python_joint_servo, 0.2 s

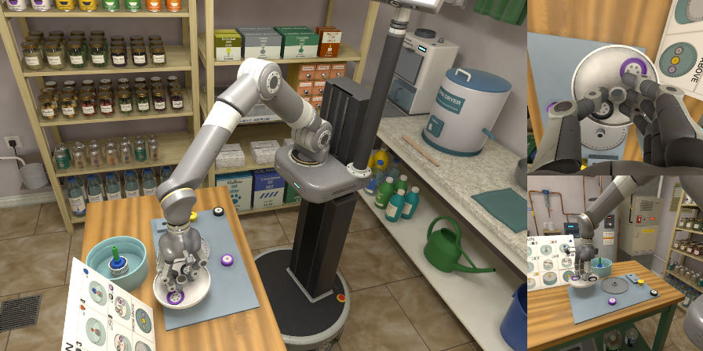R joints -12 41 10 89 -15 54 13, 648 231 105, 4 12 -99, 99 -13 2, 28, tips 0 -23 175, 30 19 177, 0 28 179, -30 19 177. Torso joints 827. Base. Camera 846 909 987, -44 -68 -59, -86 50 7
arm.servo_j([-0.206, 0.719, 0.175, 1.550, -0.270, 0.941, 0.227])
arm.gripper.move(0.028)
arm.move_thumb(0.000, -0.023, 0.175)
arm.move_index(0.030, 0.019, 0.177)
arm.move_middle(0.000, 0.028, 0.179)
arm.move_ring(-0.030, 0.019, 0.177)
torso.move(0.827)
base.move(0.000, 0.000, 0.000)

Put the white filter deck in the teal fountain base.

arm.servo_j([-0.225, 0.694, 0.129, 1.542, -0.248, 0.961, 0.347])
arm.gripper.move(0.013)
arm.move_index(0.030, 0.022, 0.177)
arm.move_middle(0.000, 0.020, 0.177)
arm.move_ring(-0.030, 0.021, 0.177)
